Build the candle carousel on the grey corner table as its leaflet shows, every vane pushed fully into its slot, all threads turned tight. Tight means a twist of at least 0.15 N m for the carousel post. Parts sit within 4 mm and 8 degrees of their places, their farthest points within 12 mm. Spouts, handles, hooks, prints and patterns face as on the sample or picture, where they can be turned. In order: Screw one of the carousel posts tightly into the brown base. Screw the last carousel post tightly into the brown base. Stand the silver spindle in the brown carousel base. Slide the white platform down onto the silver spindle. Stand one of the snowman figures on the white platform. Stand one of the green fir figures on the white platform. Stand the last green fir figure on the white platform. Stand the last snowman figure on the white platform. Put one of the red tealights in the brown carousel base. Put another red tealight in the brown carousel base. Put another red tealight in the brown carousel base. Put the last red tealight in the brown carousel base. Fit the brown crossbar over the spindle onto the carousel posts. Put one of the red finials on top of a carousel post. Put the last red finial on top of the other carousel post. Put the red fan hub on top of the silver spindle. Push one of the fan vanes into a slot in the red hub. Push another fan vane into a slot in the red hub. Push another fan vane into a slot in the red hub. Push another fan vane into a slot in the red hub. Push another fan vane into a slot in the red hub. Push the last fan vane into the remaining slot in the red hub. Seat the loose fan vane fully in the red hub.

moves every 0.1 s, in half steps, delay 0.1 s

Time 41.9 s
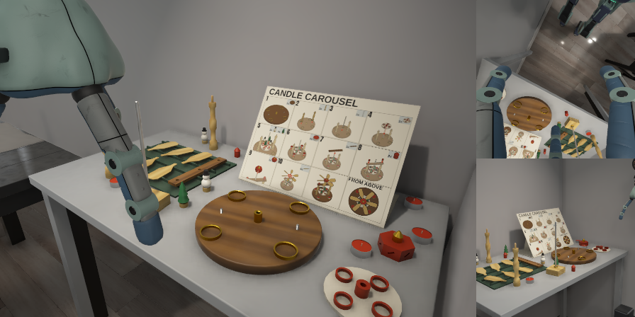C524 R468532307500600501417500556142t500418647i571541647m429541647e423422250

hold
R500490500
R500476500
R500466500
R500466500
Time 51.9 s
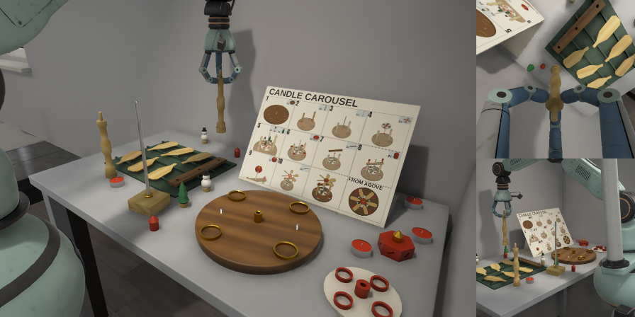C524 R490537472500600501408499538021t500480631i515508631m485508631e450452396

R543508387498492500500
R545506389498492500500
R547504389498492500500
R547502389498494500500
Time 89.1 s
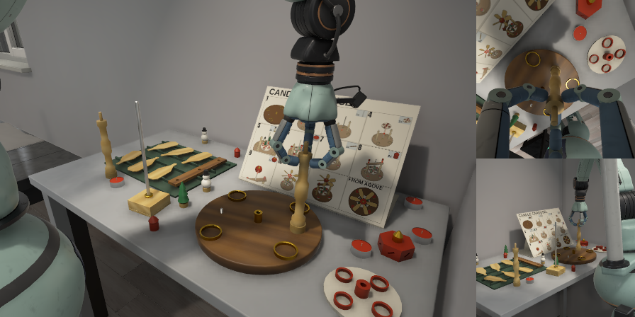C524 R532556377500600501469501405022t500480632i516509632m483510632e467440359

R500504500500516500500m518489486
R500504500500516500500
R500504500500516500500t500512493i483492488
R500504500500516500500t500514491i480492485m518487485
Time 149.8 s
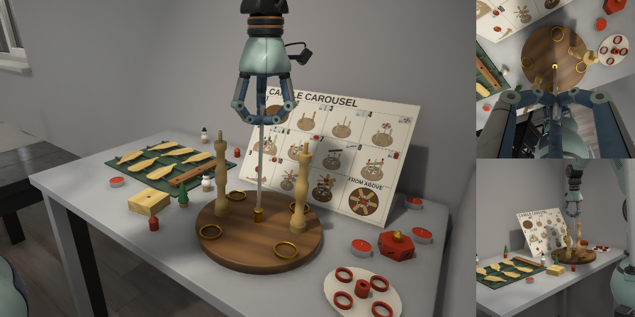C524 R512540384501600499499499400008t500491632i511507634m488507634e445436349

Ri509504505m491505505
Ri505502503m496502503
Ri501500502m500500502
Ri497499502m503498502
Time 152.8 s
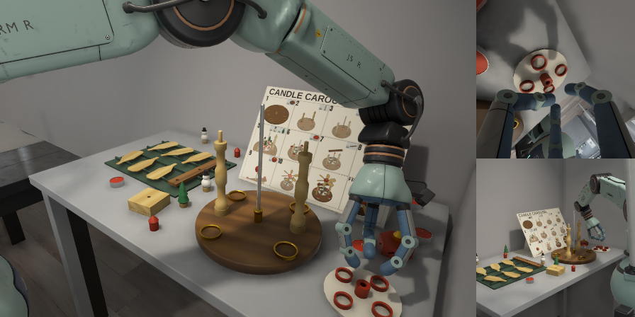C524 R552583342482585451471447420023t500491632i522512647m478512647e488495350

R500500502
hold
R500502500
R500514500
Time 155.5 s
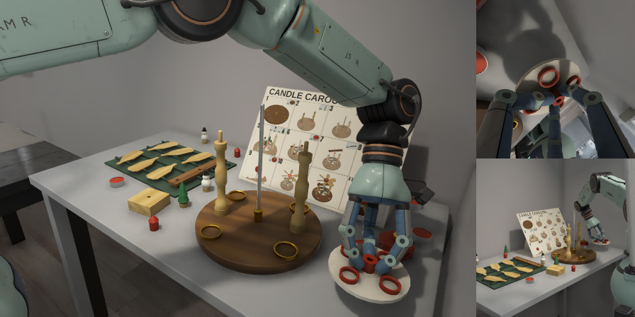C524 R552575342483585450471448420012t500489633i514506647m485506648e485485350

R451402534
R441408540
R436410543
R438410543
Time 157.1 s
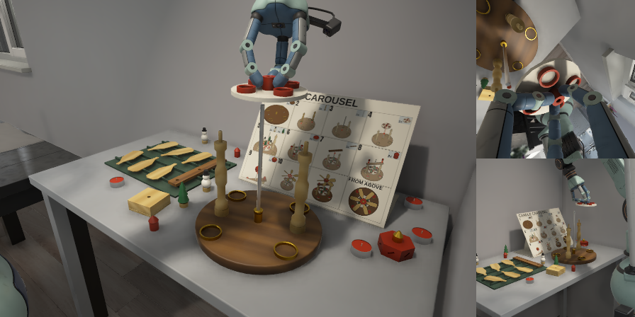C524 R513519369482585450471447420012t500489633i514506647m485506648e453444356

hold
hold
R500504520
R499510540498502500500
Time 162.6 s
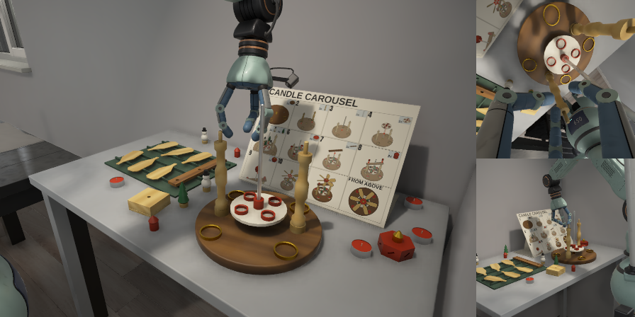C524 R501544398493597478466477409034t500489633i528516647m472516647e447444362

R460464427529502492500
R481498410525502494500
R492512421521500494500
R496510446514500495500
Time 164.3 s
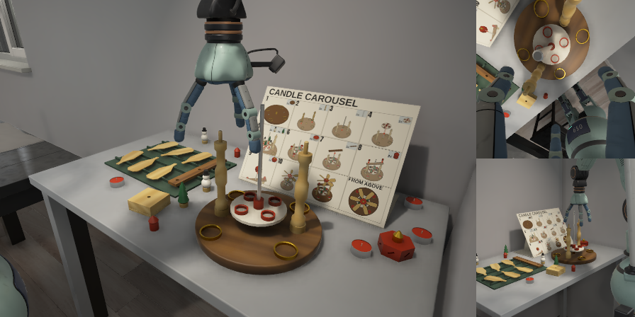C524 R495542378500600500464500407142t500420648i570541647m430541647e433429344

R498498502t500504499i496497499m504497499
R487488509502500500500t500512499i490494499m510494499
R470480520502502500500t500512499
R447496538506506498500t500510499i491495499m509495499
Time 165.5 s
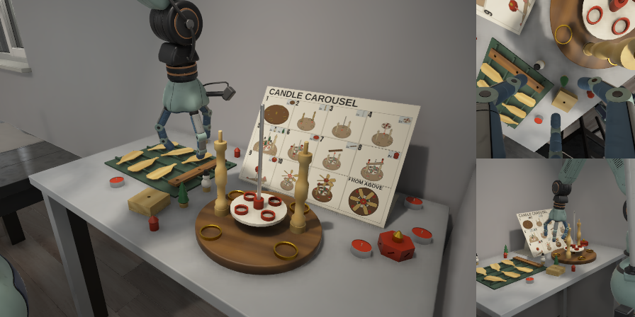C524 R476563414504599516448516416078t500446646i537522646m462522647e435437361

R532564579510508499500t500509500i490494500m510494500
R524558548506506500500t500512500i490494500m510494500
R510548521504502500500t500512500i496498500m504497500
R504528504t500512500i496498500m504497500
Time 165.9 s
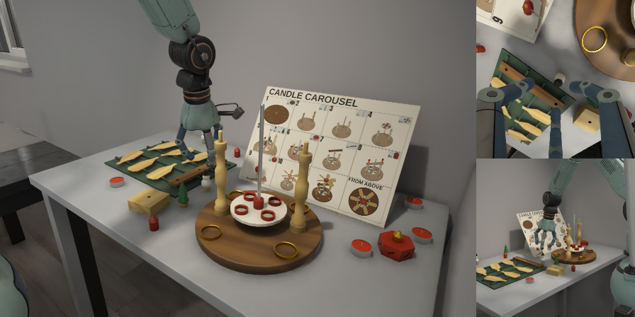C524 R480575425505598520445519419053t500459646i527515646m473516647e442447371

Rt500512500i497498500m503498500
Rt500502500i496497499m505498499
Rt500511496i482490493m518490493
R502504500t500503499i496498499m504498499
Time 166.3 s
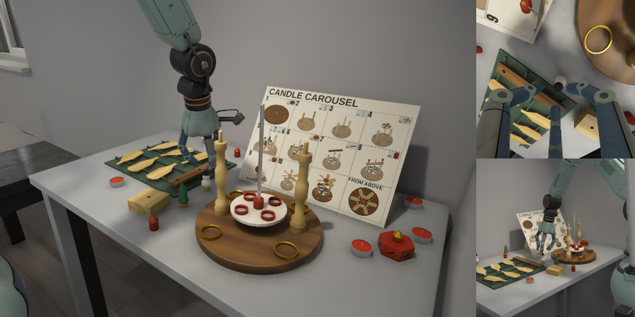C524 R480576425505598521445520419037t500469646i521512645m479512645e443448371

R502520502t500514496i487493494m513493494
R500540502t500499502i509505503m491505503
R500556502t500498502i508505503
R500562500
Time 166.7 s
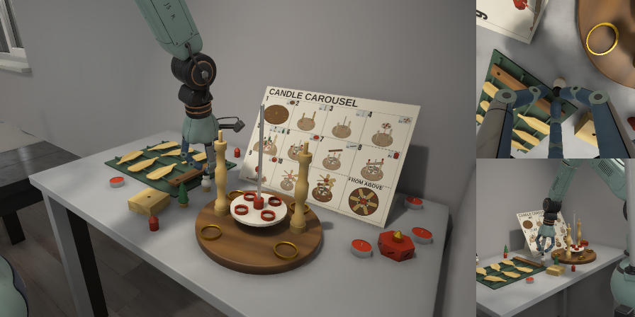C524 R481584426505598521445520419031t500474645i519511645m481511645e445452374

R500552500
R500532500
R500516500
hold
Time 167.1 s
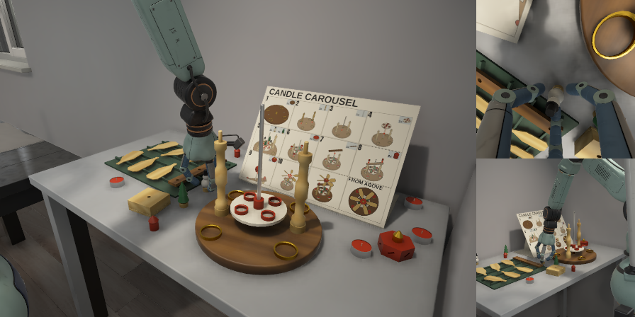C524 R481592426505598521445520419039t500473646i523514646m476514646e448458378

hold
hold
Rt500511500i491494500m509495500
hold
Rt500507500i494496500m507496500
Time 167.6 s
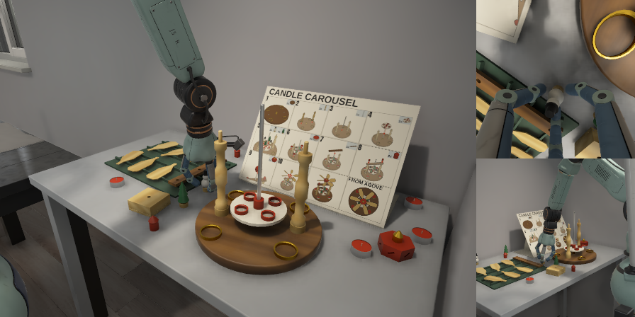C524 R481592426505598521445520419026t500480647i518510647m481511646e448457378

Rt500503498i496497498m504497498
Rt500506497i492495496m508495496
Rt500508496i489494494m510494494
R500488500i490495495m510495495
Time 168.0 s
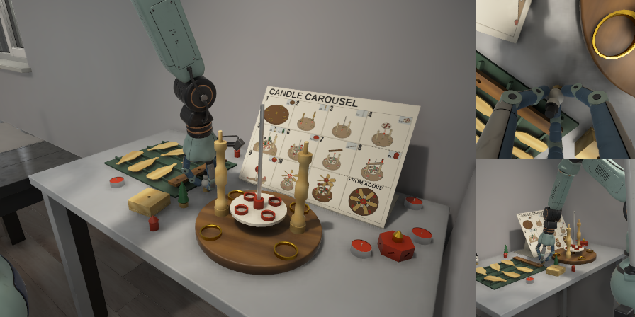C524 R481592426505598521445520419022t500481646i517509646m483510646e448457378

R500466500
R500436500m509495496
R500408500
R499394490500502500500
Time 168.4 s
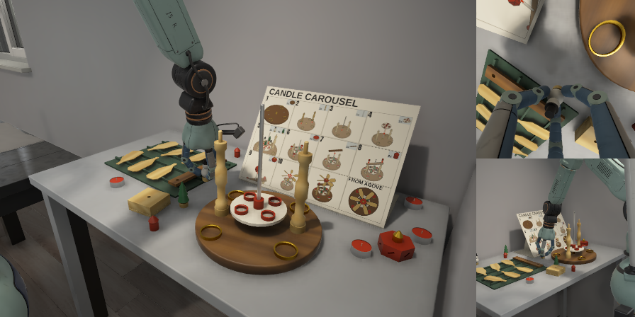C524 R481579426505598521445520419022t500482646i516509646m483510646e444449372

R498394472
R498406448500504500500
R498426420498506500500
R501438404498506502500
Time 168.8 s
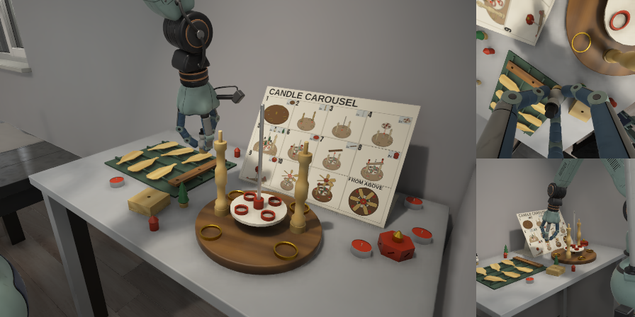C524 R480558415506598521443521421022t500482646i516509646m483510646e435435358

R504442398500506502500
R506446396500506500500
R508448394498504500500
R518452397498504500500
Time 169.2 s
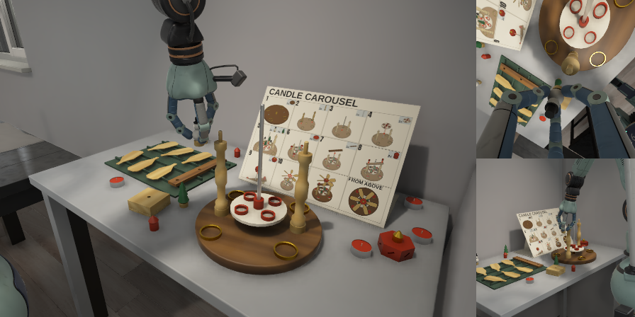C524 R481546392507597521440521423022t500482646i516509646m483510646e426426342

R526456396498506502500
R544472403498506502500
R567494417498504500500
R584522448
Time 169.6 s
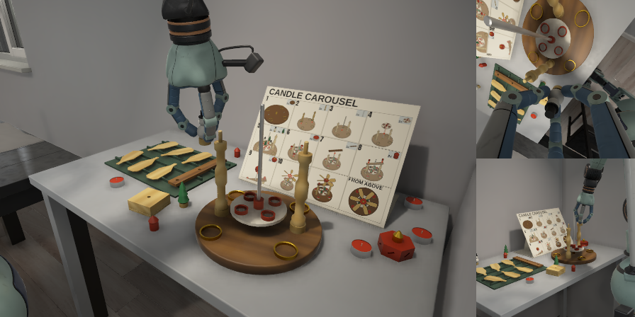C524 R490540372507597521437521425022t500482646i516509646m483510646e423424336

R594550483
R591570511
R584580527
R568588531
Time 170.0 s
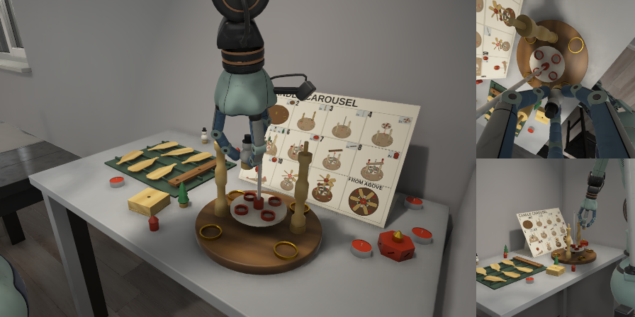C524 R509553372507598520437520425022t500482646i516509646m483510646e444433341

R546596526
R525590516
R510570507
R502544502
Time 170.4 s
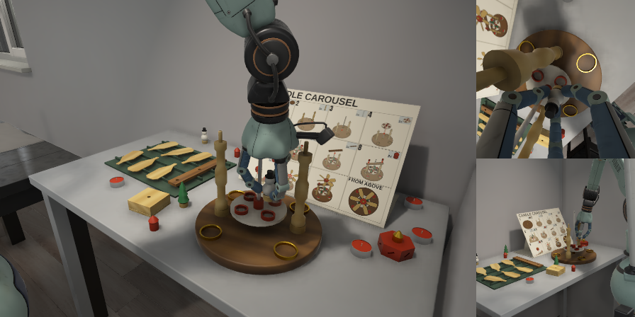C524 R516571375507598520437520425022t500482646i516509646m483510646e458444347

R500520500
hold
hold
hold
R500510500500502502500
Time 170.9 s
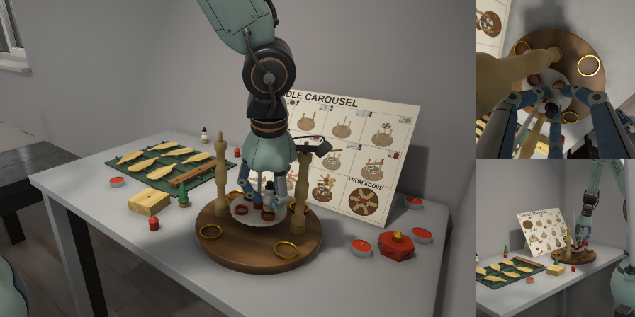C524 R516573375508598520437520425022t500482646i516509646m483510646e459445347

R500520500
R500522500498500502500
R500516502
hold
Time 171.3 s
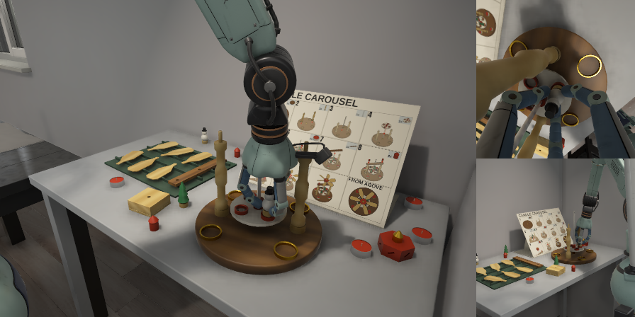C524 R516577375506598519436519426022t500482646i516509646m483510646e462448348

R500502500
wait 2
Rt500505498i493496497m507496497
Rt500502499i498499499m502498499
Rt500499500i501501500m499501500
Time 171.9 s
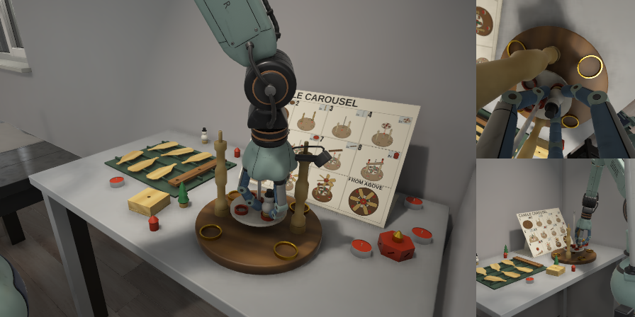C524 R516578375506598519436519425022t500481646i516509646m483510646e462448348

Rt500497500i503502500m497502500
Rt500495500i504502500m496502500
Rm497502500
Rt500496500i503502500
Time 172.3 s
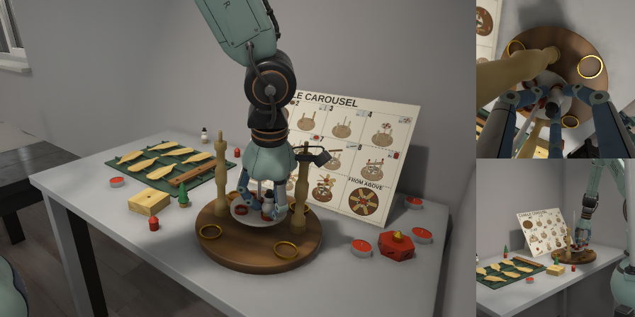C524 R516578375506598519436519425030t500477646i520511646m479512646e462448348

Rm499501500
Ri502501500m499501500
hold
R500496500t500499501
R500478500
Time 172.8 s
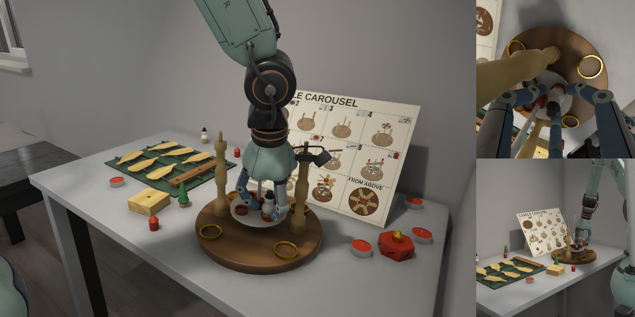C524 R516577375506598519436519426036t500474646i523513646m478513646e461448348

R496458498
R485438491
R465432479500498502500
R437456465498490500500
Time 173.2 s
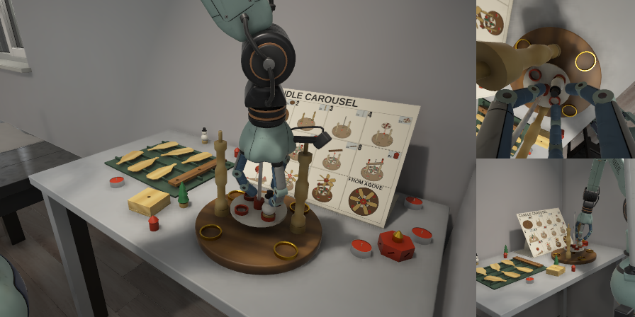C524 R513566373506598519436519425036t500474647i523513646m478513646e453440345

R411486455494478498500
R397506454490466497500
R397514462486458499500
R396516476486454499500
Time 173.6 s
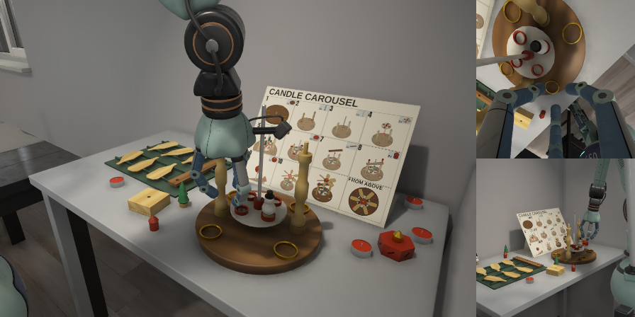C524 R492565364505599514456515412036t500474647i523513646m478513646e442432342

R392516494486452499500
R403512531486452501500
R425506566488452501500
R451502592488454503500
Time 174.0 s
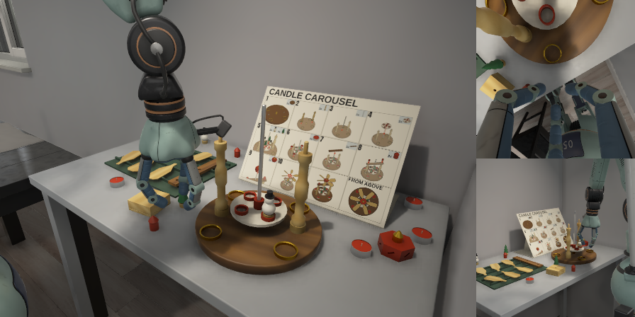C524 R471568369502600505491505401036t500474647i523513646m478513646e433430346

R472500606490458503500
R489500615494474504500
R499504614
R506514607
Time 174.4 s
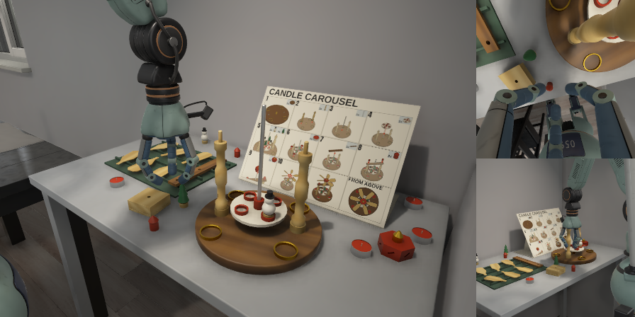C524 R467568393500600499511499401036t500474647i523513646m478513646e434434357

R509526595
R507536561
R504540524
R502526504
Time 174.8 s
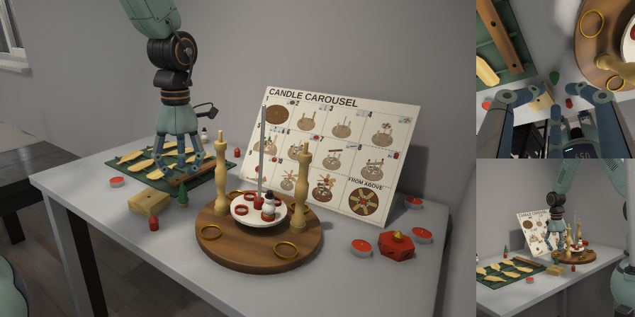C524 R469575407500600499510499401036t500474647i523513646m478513646e438442368

hold
R500500500
hold
R500502500
R500518500
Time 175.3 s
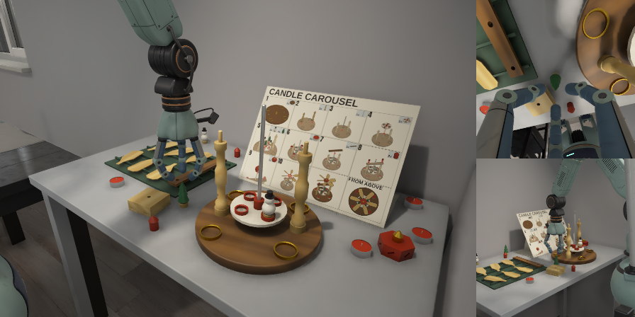C524 R469576407500600500510500401036t500474647i523513646m478513646e438443368

R500536500
R500552500
R500558500
R500546500
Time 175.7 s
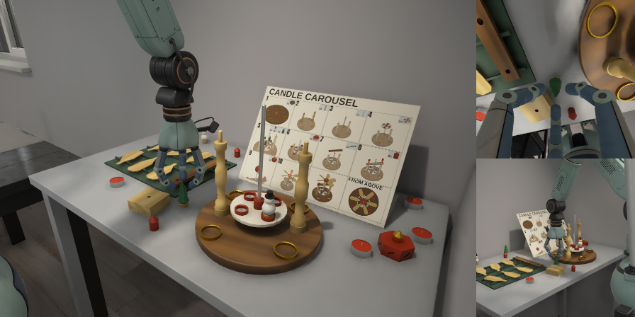C524 R469585407500600500510500401036t500474647i523513646m478513646e442449373

R500530500
R500514500
hold
hold
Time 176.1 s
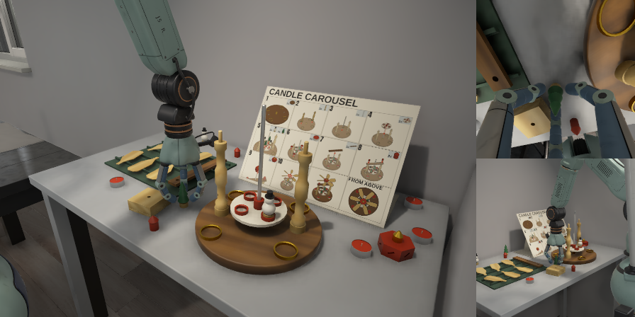C524 R469590407500600500510500401036t500474647i523513646m478513646e444452375

Rt500507500i496498501m504497501
Rt500512500i490495501m509494501
Ri490495500m510494500
Rt500504498i495497498m505497498
Rt500503499i496498499m504498499
